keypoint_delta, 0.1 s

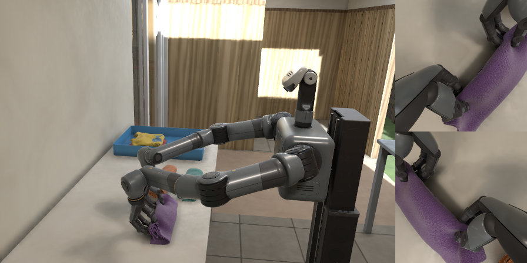R -142 763 1344, 69 72 -6, -71 66 -23, 5, tips 17 38 122, 25 59 125, 6 60 124, -13 54 121. L -151 765 1176, 69 72 -4, 67 -67 -32, 9, tips 18 -34 123, 25 -59 124, 6 -60 123, -13 -55 121. Base. Camera 1605, 1 30 95, 100 -3 0

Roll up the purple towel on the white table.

R501502500501499500508493503t503528486i498481492m500489496r500500500 L502502499498501502510490496t503468484i498519492m500508497r500501500 B500500500
